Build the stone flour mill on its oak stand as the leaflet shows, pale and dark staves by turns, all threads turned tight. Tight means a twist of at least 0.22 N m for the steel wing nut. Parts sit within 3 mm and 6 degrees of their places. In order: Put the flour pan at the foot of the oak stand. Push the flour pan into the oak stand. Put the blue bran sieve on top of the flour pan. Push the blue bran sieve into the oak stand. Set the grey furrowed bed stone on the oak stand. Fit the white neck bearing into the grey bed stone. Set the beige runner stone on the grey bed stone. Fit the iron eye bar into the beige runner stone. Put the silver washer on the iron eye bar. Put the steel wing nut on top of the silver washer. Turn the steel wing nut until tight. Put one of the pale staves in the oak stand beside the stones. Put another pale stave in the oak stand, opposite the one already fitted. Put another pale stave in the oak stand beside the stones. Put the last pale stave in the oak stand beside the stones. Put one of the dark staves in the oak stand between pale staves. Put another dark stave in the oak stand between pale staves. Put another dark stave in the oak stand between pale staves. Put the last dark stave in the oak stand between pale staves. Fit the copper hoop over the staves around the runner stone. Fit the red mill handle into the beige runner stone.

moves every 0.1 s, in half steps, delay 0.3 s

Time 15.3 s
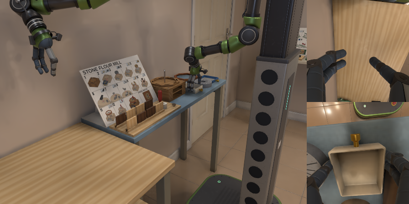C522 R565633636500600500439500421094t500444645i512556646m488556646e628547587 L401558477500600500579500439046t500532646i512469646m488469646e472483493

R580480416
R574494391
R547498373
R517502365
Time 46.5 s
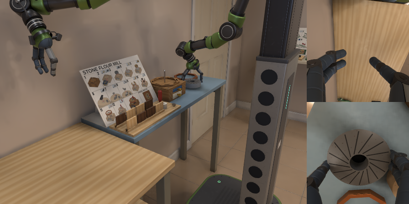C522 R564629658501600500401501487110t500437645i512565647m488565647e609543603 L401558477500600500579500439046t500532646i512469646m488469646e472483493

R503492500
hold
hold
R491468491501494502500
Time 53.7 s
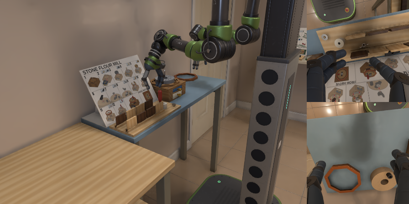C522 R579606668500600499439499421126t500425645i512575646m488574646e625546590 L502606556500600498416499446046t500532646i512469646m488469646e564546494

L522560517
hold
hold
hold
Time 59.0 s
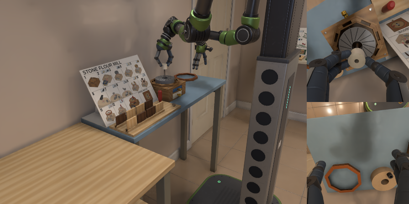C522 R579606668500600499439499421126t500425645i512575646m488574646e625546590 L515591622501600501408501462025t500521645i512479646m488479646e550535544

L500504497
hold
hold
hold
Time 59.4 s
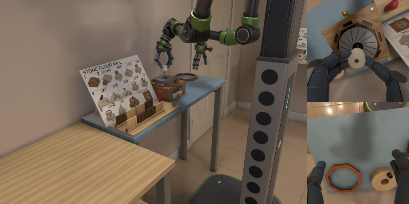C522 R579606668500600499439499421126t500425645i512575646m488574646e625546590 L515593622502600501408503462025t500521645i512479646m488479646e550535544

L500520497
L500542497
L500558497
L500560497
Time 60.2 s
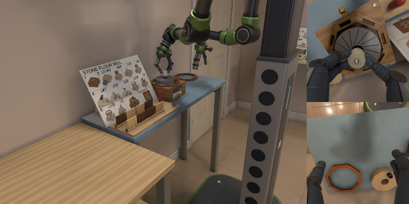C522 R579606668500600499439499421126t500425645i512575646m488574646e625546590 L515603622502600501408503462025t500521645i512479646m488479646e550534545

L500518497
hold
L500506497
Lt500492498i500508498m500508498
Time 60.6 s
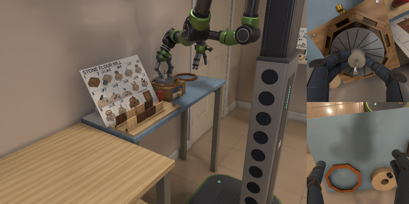C522 R579606668500600499439499421126t500425645i512575646m488574646e625546590 L515608622503600502408503462025t500521645i512479646m488479646e550534545

Lt500497499i500503499m500503499
L500502497t500501500i500499500m500499500
Lt500502500i500498500m500498500
L500502497t500503500i500497500m500497500
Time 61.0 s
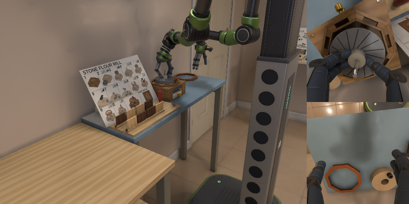C522 R579606668500600499439499421126t500425645i512575646m488574646e625546590 L515609622503600502408503462026t500521645i512479646m488479646e550534545

Lt500504500i500497500m500497500
Lm500497500
Lt500504501m500499500
Lt500504501
L499490496t500505501
L498474497
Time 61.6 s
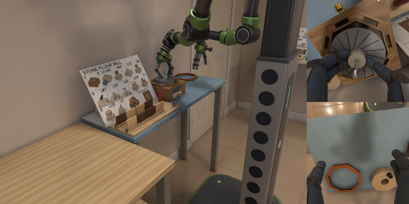C522 R579606668500600499439499421126t500425645i512575646m488574646e625546590 L515609622503600502408503462032t500524644i512474647m488474647e550534546

L498462497t500504501
L499462498t500501500
L500474497t500496500i500505500m500505500
L500484497t500495500
Lt500495500i500505500m500505500
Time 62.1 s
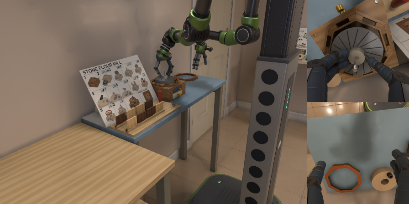C522 R579606668500600499439499421126t500425645i512575646m488574646e625546590 L514604622503600502408503462037t500529645i512474647m488474647e550534544

L500498497t500495500i500505500m500505500
Lt500495500i500505500m500505500
L500502497t500495500i500505500m500505500
L500504497t500495500i500505500m500505500
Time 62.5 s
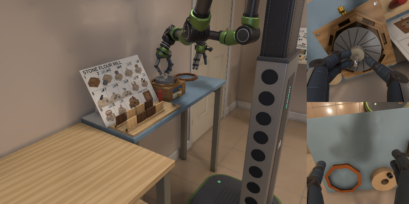C522 R579606668500600499439499421126t500425645i512575646m488574646e625546590 L515603622503600502408503462026t500523645i512480647m488480647e550534544

Lt500495500i500505500m500505500
L500508497t500495500i500505500m500505500
L500516497t500495500i500505500m500505500
L500522497t500499500i500501500m500501500
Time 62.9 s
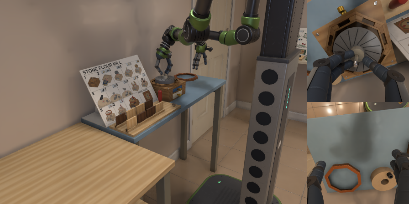C522 R579606668500600499439499421126t500425645i512575646m488574646e625546590 L515603622503600502408503462014t500516645i512486647m488486647e550534544

L500524497t500496499i500504499m500504499
L500524497t500494497i500505498m500505498
L500524497t500493497m500505498
L502524496t500492497i500504499m500504499
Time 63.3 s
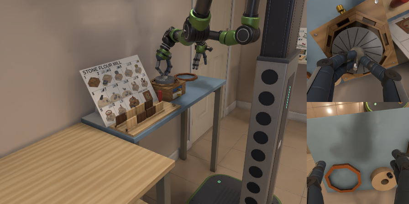C522 R579606668500600499439499421126t500425645i512575646m488574646e625546590 L515606622503600502408503462006t500513645i512490646m488490646e550534545

L502524496i500503499m500503499
L505522497t500492497i500503499
Lt500492497i500503499m500502499
Lt500492497i500503499m500502499
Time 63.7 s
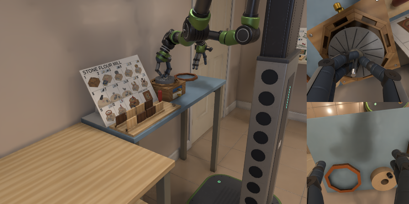C522 R578606668500600499439499421126t500425645i512575646m488574646e625546590 L514609622503600502408503462000t500510644i512495644m488495644e549534546

L506516498t500491497m500502499
Li500503499m500502499
Lt500491497
L509516499t500492497
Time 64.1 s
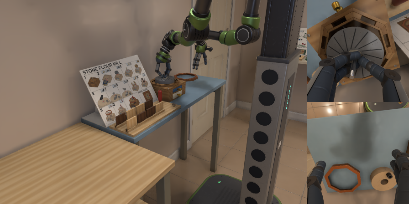C522 R578606668500600499439499421126t500425645i512575646m488574646e625546590 L514609622502600502408502462000t500509643i512497643m488497643e549533546

L509520499
L509522499
L509524499
hold
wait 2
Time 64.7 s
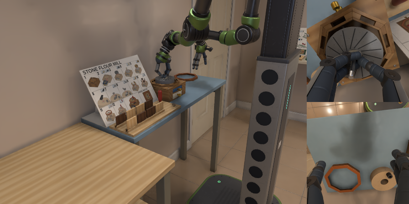C522 R579606668500600499439499421126t500425645i512575646m488574646e625546590 L513610622501600502408502462000t500508642i512498643m488498643e549533546

L510528500
L510532500
hold
hold
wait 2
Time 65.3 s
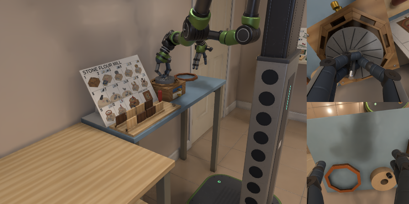C522 R579606668500600500439499421126t500425645i512575646m488574646e625546590 L513610622501600502408502461000t500508642i512498642m488498642e549533547

L510526500
L510518500
L510512500
L510506500
L510498500
L510494500
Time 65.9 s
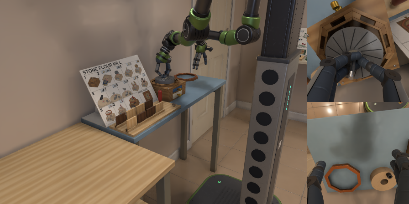C522 R579606668500600500439499421126t500425645i512575646m488574646e625547590 L513610622501600502408502461000t500508642i512498642m488498642e549533546

L509494499
L507494500m500501500
hold
hold
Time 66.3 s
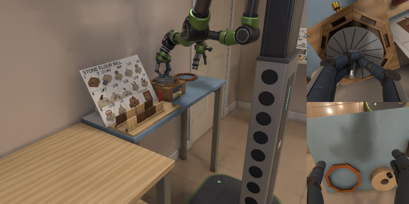C522 R578606668500600499439499421126t500425645i512575646m488574646e625547590 L514609622502600502408503462000t500509643i512499643m488498643e549534546

hold
hold
L504498499t500492497i500499501m500499501
L504500499t500500499i500492502m500493502
Lt500508501i500485503m500486503
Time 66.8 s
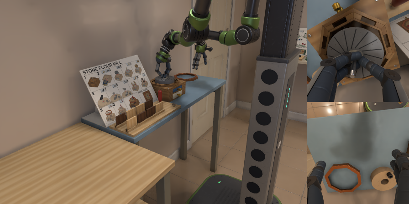C522 R578606668500600499439499421126t500425645i512575646m488574646e626547590 L514609622503600502408503462000t500510644i512498643m488498643e549534545

Lt500510502i500484503m500484503
L502498499t500510502i500487502
L498498497t500509502i500491502m500491501
Lt500508501i500497500m500496500
Lt500506501m500499500
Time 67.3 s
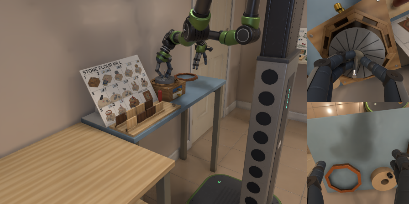C522 R579606668500600499439499421126t500425645i512575646m488574646e626546590 L515609622503600502408503462016t500516645i512483646m488484646e549534546

Lt500505501i500501500m500501500
Li500501500
Lt500503501
hold
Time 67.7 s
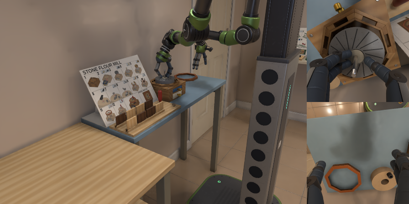C522 R579606668500600499439499421126t500425645i512575646m488574646e625546590 L514609622503600502408503462024t500522645i512480647m488481647e549534545

L499496496t500502501
L499486496
L499482496t500512501i500491500m500490500
L500484497t500517500i500482500m500482500
Lt500519499i500478500m500478500
Lt500512499
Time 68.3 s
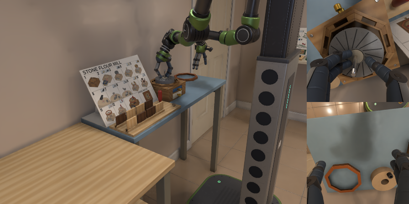C522 R579606668500600499439499421126t500425645i512575646m488574646e625547590 L514607622503600502408503462030t500526646i512479647m488479647e549534545

hold
hold
hold
hold
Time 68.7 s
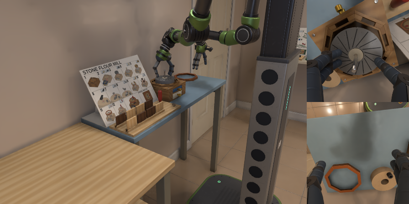C522 R579606668500600499439499421126t500425645i512575646m488574646e625546590 L514606622503600502408503462068t500543646i512458647m488458647e549534545

L491498494500500503500
L476498487496500508500
L463500482494500512500
L460504482494500512500
L467508484495500511500
L479514488
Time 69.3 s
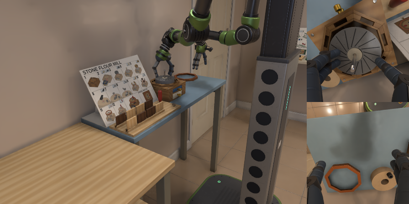C522 R579606668500600499439499421126t500425645i512575646m488574646e625546590 L512606621501600501408501462070t500544645i512457647m488457647e549534545

L491518491500500503500
L498520497
L500522497
L500528497
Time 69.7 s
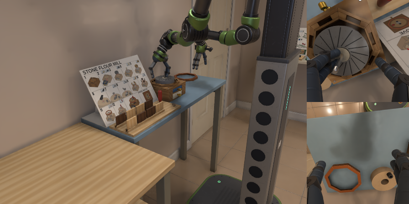C522 R579606668500600499439499421126t500425645i512575646m488574646e625546590 L507608619495600498408495462070t500544645i512457647m488457647e548534545

L499530496
Li500498501m500498501
L499528496i500498502
hold
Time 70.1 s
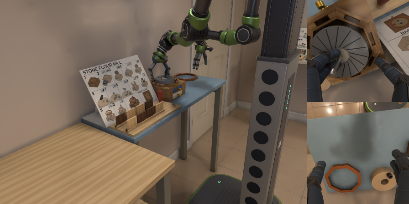C522 R579606668499600499439499421126t500425645i512575646m488574646e625546590 L507609619497600499407497462069t500544645i512458645m488458645e547533546

Li500498502m500497502
Li500497503
R494502502500496500500 L501524494m500497503
R466508504500480500500 L501510494m500496503
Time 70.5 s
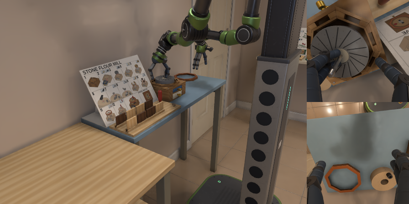C522 R579606668499600500439499421126t500425645i512575646m488574646e625546590 L507609619499600500407499463069t500544645i512458645m488458645e547533546

R431516510500460500500 L502490496
R390524514500436500500 L505464497i500496502
R361530518500418500500 L508436497t500499500i500499500m500499500
R345534517501406502500 L505410487498496504500i500502499
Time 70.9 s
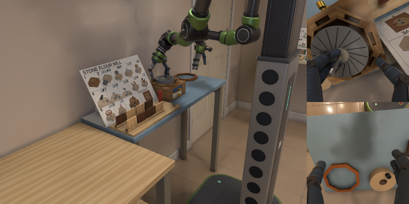C522 R575607668500600499446499416126t500425645i512575646m488574646e624546591 L507609619498600500407498462069t500544645i512458647m488458647e547534545

R338534514501402502500 L501406463500490503500m500502499
R337536513501400502500 L486438422500480500500
R343538514501404502500 L472480385502470499500m500502499
R376546512501424502500 L459514360502464496500
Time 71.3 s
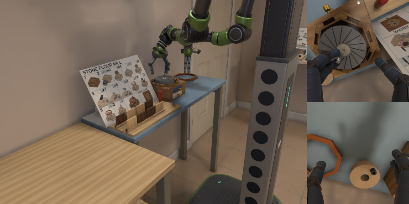C522 R551613672501600499491499400126t500425645i512575646m488574646e614545599 L507597618496600498408496461069t500543645i512457647m488456647e549536542

R415550509501450504500 L455528350503462498500
R458540503501474504500 L455530348502460499500
L457530346502460499500
L460530347500460497500
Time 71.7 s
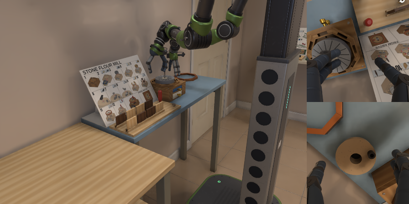C522 R529620674501600499536499407126t500425645i512575646m488574646e601540607 L502596598497600499417497445068t500543645i512458647m488458646e550542528

L458530348500460497500
R502500499500500500500 L458530351500462497500
L460530357500464497500
L465526378499468498500
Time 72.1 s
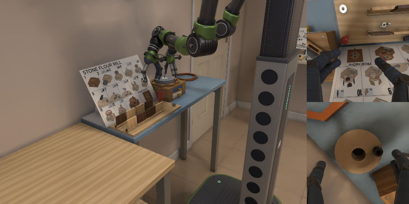C522 R527623674500600500541500409126t500425645i512575646m488574646e600540608 L495601573499600500431499427068t500543645i512458647m488458646e553545512

L473520404500474500500
L485510442
hold
L500500490
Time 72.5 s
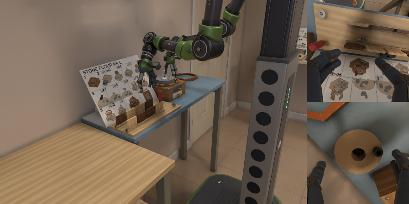C522 R527623674500600499541499409126t500425645i512575646m488574646e599539609 L488605552501600500446501416068t500543645i512458647m488458646e557546504

hold
hold
hold
R502522499
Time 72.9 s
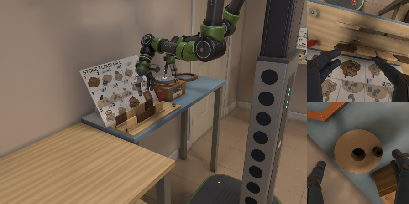C522 R527623674500600499541499409126t500425645i512575646m488574646e599539609 L488606549500600501449500414068t500543645i512458647m488458646e558546502

R503546498
R502562496
R500558497t500505500i500495500m500495500
R500540497t500506500i500494500m500494500
Rt500506500i500494500m500495500
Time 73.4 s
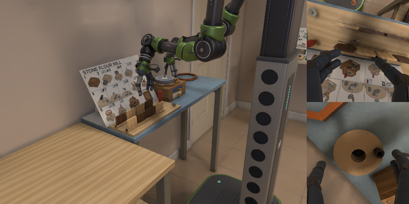C522 R527627674500600499541499409126t500425645i512575646m488574646e597538610 L488606549500600500449500414068t500543645i512458647m488458646e558546502

R503506498t500506500i500495500m500495500
Rt500506500i500495500m500495500
Rt500506500i500499500m500498500
Rt500515503i500489503m500489503
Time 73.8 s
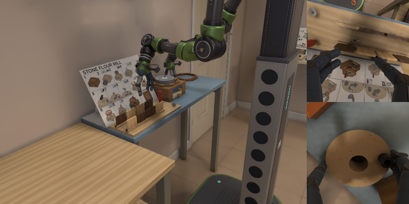C522 R527634674500600499541499409119t500431645i512568646m488568647e595537612 L487606549500600500449500414068t500543645i512458647m488458646e558546502

Rt500531504i500476504m500477504
Rt500544500i500464503m500465503
Ri500464502m500465502
Rt500543498i500463501m500464501
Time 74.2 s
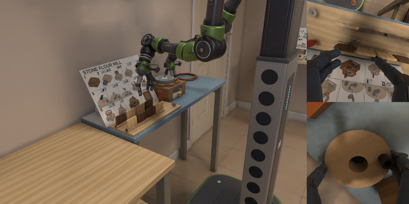C522 R527634674500600499541499409113t500436645i512566646m488566647e595537612 L487606549500600500449500414068t500543645i512458647m488458646e558546502

Rm500463501
R502494496
R501470494503508500500
R500440490503522500500
R494400477503552500500
R492376464502586499500
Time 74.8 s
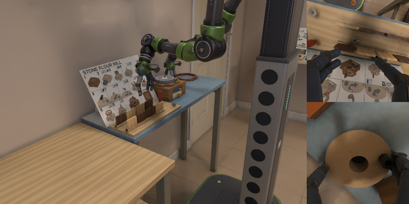C522 R527634674501600499540499408111t500437645i512565647m488565647e595537612 L487606549500600500449500414068t500543645i512458647m488458646e558547502

R488354452500610500500
R487348448500624500500
R485344447502630499500
R485352444501632502500
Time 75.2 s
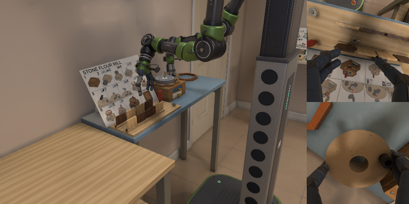C522 R526618669501600499503499400111t500437645i512565647m488565647e597539607 L488606549500600500449500414068t500543645i512458647m488458646e558547502

R487362440503626518500
R491378435508618539500
R495406435509610565500
R501434436506608581500
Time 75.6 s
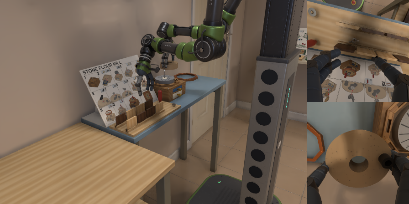C522 R524594661497600501436499423111t500437645i512565647m488565647e591537606 L487606549500600500449500414068t500543645i512458647m488458646e558546502

R503460442494612585500
R500476448480616578500
R496488453460620565500
R493494459448622552500
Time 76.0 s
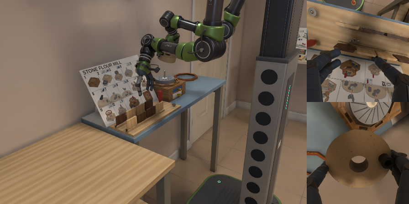C522 R522583651463591517409468474111t500437645i512565647m488565647e603542599 L488606549500600500449500414068t500543645i512458647m488458646e558547502

R491496460438624537500
R491498460430624523500
R491498457425624505500
R489498454420620488500
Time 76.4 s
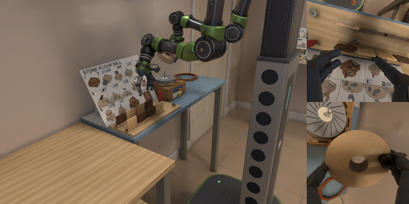C522 R520582644450582527430443544111t500437645i512565647m488565647e610544596 L487606549500600500449500414068t500543645i512458647m488458646e558546502

R485500447423616464500
R479502443428612448500
R479504439442614453500
R482508437460620465500
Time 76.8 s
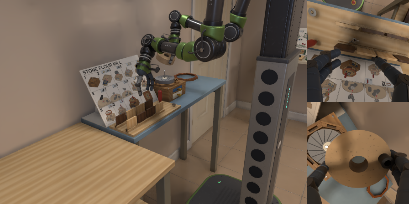C522 R519583637470594518481475595111t500437645i512565647m488565647e605543600 L488606549500600500449500414068t500543645i512458647m488458646e558546502

R489518439479622481500
R494530443491614491500
R498550460497584500500
R500566476500552503500
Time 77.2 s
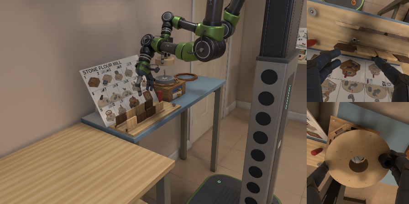C522 R516586628499600501542499591111t500437645i512565647m488565647e600541602 L487606549500600500449500414068t500543645i512458647m488458646e558546502

R501574492501524502500
R502570499
R501548502
R502522499501500502500
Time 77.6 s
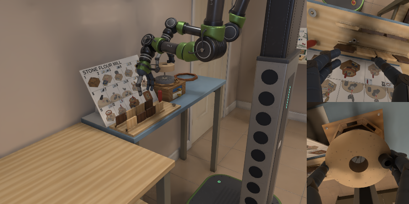C522 R515596622500600500573500568111t500437645i512565647m488565647e606543597 L488606548500600500449500414068t500543645i512458647m488458646e558546502

R503502498
hold
hold
hold
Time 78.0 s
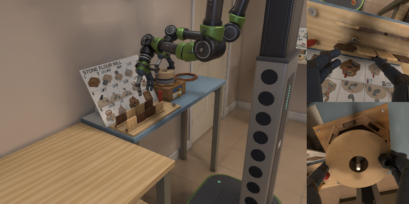C522 R515603622500600500574500567111t500437645i512565647m488565647e607544597 L487606549500600500449500414068t500543645i512458647m488458646e558546502

hold
R499502498502500499500
R499508498502500496500
R500508497
